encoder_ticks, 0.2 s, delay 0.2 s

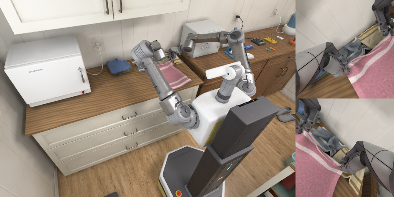R joints 110 53 -113 81 -88 29 -140, 767 -129 530, 17 5 -98, 94 30 18, 0, tips 16 38 135, 25 53 135, 7 56 136, -11 51 131. L joints 120 40 -120 83 -100 41 -101, 746 58 529, 17 -1 -99, -99 2 -17, 0, tips 16 -36 134, 26 -51 135, 7 -54 137, -11 -51 132. Torso joints 539. Base. Camera -358 633 1375, 63 -31 -71, -42 -91 3
3301,2655,758,2965,1044,2377,453,0,16,38,135,25,53,135,7,56,136,-11,51,131,3415,2499,682,2993,911,2512,898,0,16,-36,134,26,-51,135,7,-54,137,-11,-51,132,539,0,0,2048

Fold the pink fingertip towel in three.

3351,2691,722,3062,926,2348,594,0,18,56,129,23,44,131,6,51,133,-11,51,131,3476,2496,661,3104,816,2544,1067,0,18,-57,127,22,-40,130,6,-46,132,-11,-52,132,539,0,0,2048
